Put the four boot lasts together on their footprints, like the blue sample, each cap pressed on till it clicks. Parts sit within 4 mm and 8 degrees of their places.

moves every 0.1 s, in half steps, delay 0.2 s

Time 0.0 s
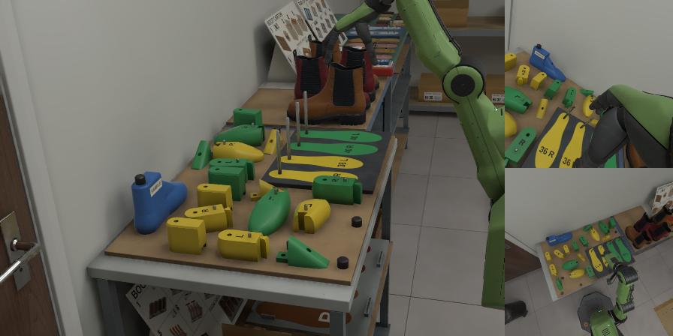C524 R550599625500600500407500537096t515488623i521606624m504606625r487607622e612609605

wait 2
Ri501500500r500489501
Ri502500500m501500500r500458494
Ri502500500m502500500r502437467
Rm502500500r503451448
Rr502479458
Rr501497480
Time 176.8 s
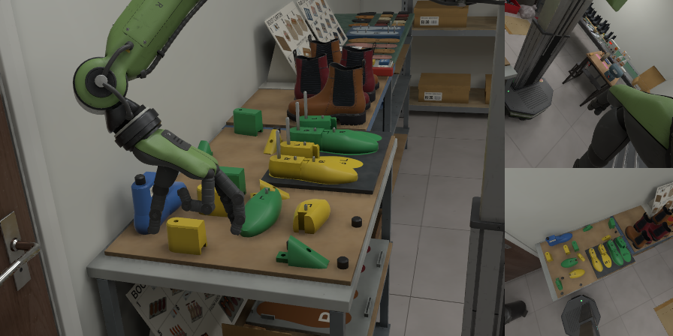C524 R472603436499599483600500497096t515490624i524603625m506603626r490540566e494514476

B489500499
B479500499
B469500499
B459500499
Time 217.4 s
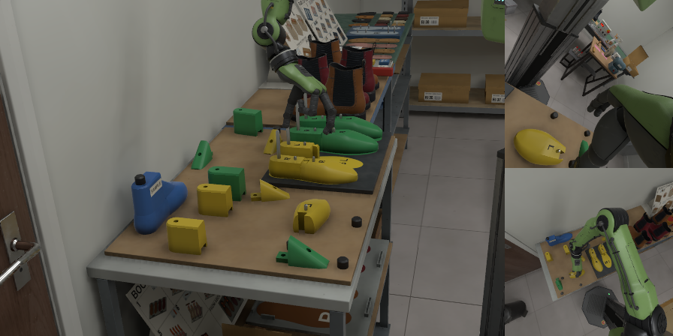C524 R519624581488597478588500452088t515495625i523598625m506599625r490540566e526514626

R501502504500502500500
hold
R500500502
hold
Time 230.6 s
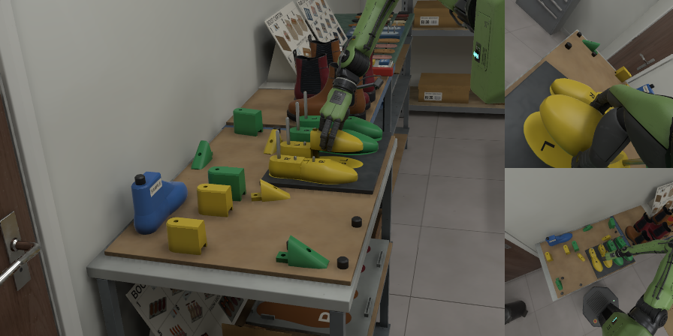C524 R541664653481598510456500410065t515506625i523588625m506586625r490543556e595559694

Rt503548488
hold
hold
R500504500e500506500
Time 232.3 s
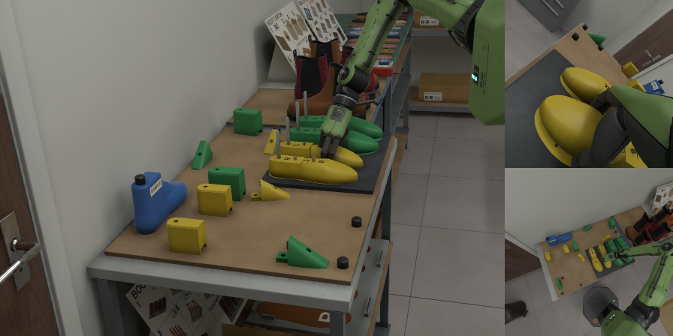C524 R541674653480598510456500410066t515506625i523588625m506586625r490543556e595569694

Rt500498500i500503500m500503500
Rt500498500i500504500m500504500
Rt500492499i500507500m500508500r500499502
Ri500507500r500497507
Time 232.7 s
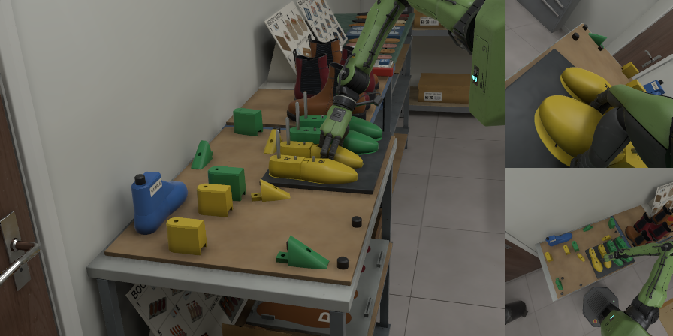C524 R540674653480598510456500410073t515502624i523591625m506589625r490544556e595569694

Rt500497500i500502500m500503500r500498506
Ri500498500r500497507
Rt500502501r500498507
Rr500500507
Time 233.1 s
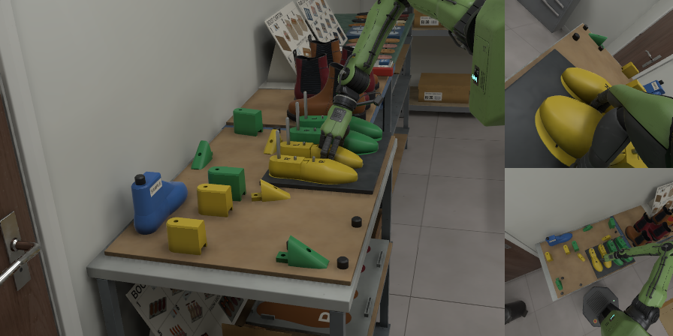C524 R541674653480598510456500410084t515497624i524596625m506595625r490540562e595569694

Rr500501506
Rt500501500
hold
Rr500500502
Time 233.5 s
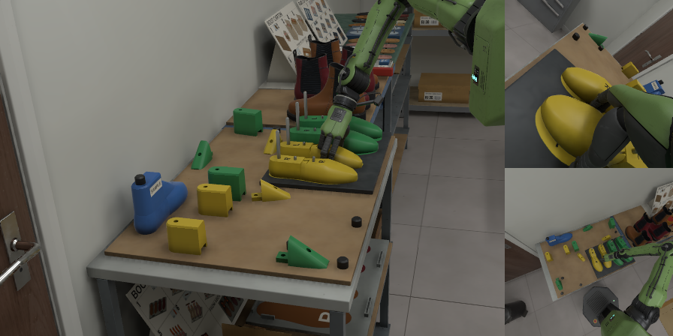C524 R541674653480598510456500410081t515498625i524595625m506595625r490540570e595569694

R500494500
R500482500r500500501e500482500
R500466500e500466500
R500452500r500501499e498456500
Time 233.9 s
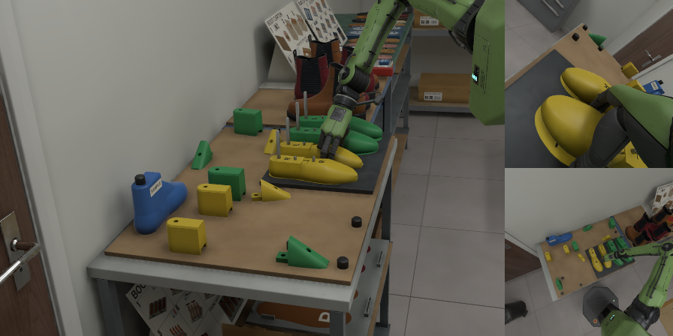C524 R541673653480598510456500410081t515499625i524595625m506595625r490540571e595567694

R500444500r500501495e498450498
R502442500e498450498
R504446501e500454500
R504450501e500456500
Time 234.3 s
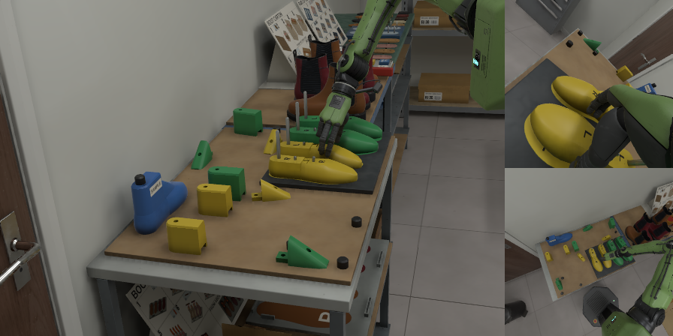C524 R540662653481598509456500410081t515499625i524595625m506595625r490541567e595557694

R505460503e502458502
R504476501e502474502
hold
hold
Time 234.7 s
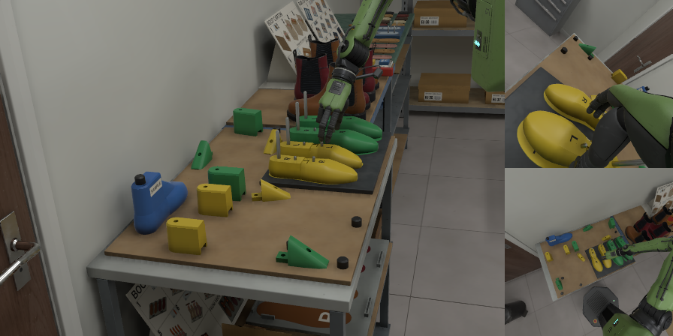C524 R541654653481598510456500410081t515499625i524595625m506595625r490541567e595549694

hold
hold
hold
B500500504
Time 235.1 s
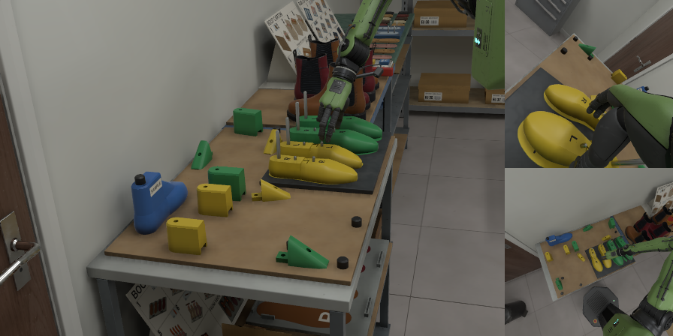C524 R540655653481598510456500410081t515499625i524595625m506595625r490541567e595549694

B500500515
B500500530
B500500545
B500500556
B500500565
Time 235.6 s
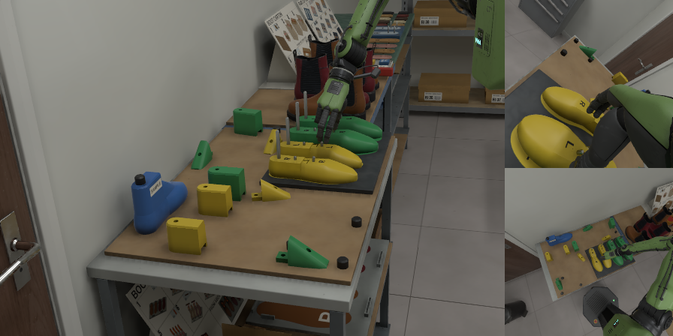C524 R536655648480598508461500408081t515499625i524595625m506595625r490541567e586549690

R500498498 B500500572
B500500576
B500500577
B500500575
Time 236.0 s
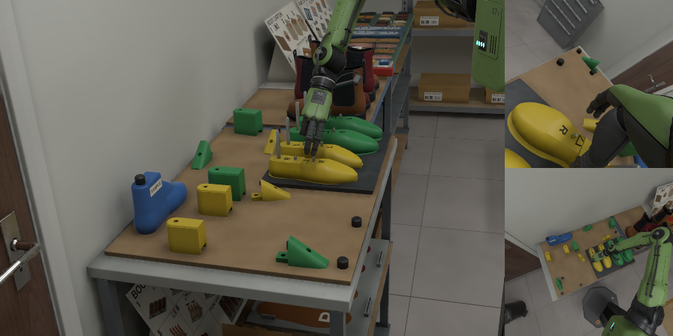C524 R524654625479598505480500402081t515499625i524595625m506595625r490541567e563549677

B500500570
B500500563
B500500554
B500500542
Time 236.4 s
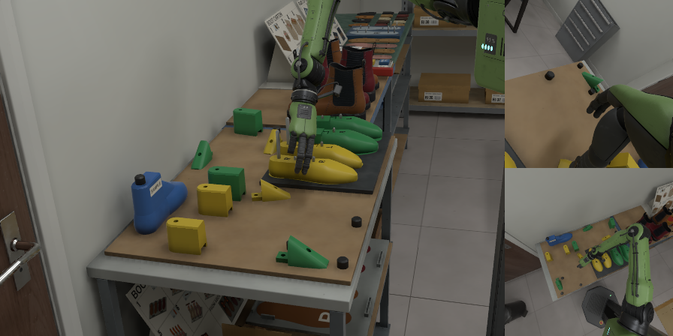C524 R515654599478598500501500400081t515499625i524595625m506595625r490541567e544549658

B500500529
B500500514
R500500502
hold
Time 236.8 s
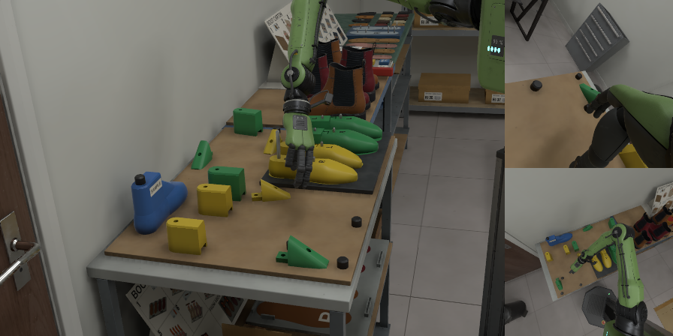C524 R513654584479598498512500401081t515499625i524595625m506595625r490541567e536549648

hold
R500500500
hold
hold
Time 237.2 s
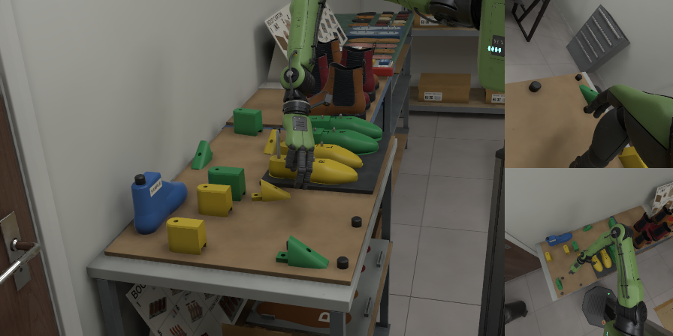C524 R513654585478598498512500401081t515499625i524595625m506595625r490541567e536549649

R480506520500502498500t500505500i500494500m500494500
R457512543t500511500i500488500m500488500
R441516564499504496500t500511500i500488500m500488500
R437512575499506496500t499510500i500496500m500495500
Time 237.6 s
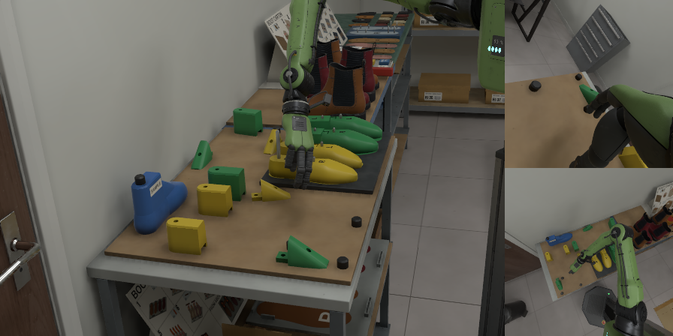C524 R510655587479598498512500401074t516502625i523591625m506591625r490541567e537550650

R439510583501506496500t499503500i500496500m500496500
R447504584501504496500t500503500
R460500567502504498500t500503500m500497500r500500499
R474498546t501516498i500492499m500492499r500500497
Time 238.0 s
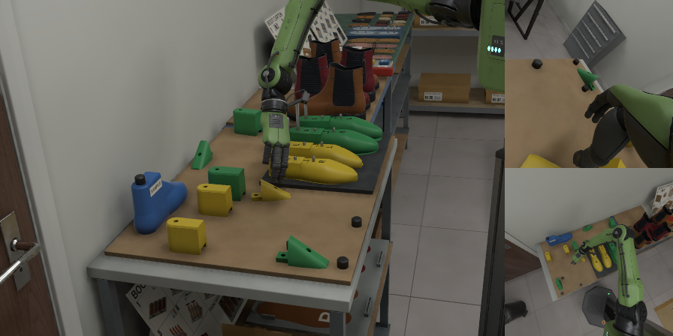C524 R498658603482598498508500400055t515512625i523582626m506582625r490541567e539553652

R488500523t500503500i500498500m500498500r500499500
Rt500497500i500502500m500502500
Rr500500501
hold
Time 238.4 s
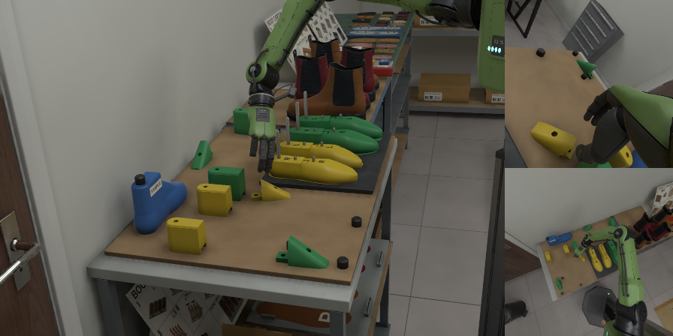C524 R493658612483598498507500400045t515518624i524578625m506578625r490540566e539554653

Rt500498500
R500508500e500508498
R500524500e500524498
R500542500e500538500
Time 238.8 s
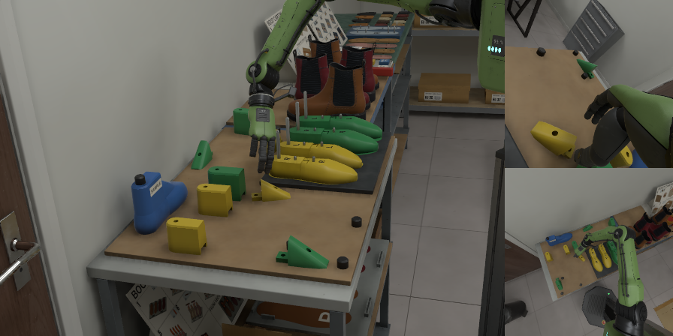C524 R493659612483598499507500400051t515514624i524580625m506580625r490540566e539555653

R498554498e500546500
R498558498e500548500
R498554498e500546500
R498548498e500546500
